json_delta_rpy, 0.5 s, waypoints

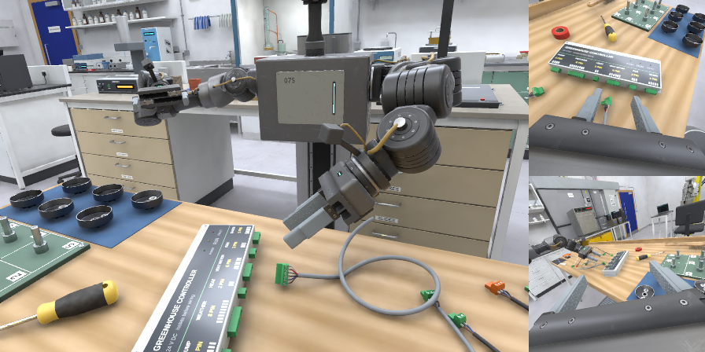R 494 -293 216, 81 58 -7, 58 -82 -3, 110. L 790 126 84, 31 -73 -61, -95 -30 -11, 52. Camera 1236 258 356, -87 -34 -37, -34 94 -6

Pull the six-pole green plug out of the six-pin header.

{"right": {"position": {"x": 0.0, "y": 0.1, "z": 0.0}}, "left": {"position": {"x": -14.0, "y": 11.5, "z": 33.9}, "rotation": {"roll": -2.7, "pitch": -0.3, "yaw": 1.0}}}
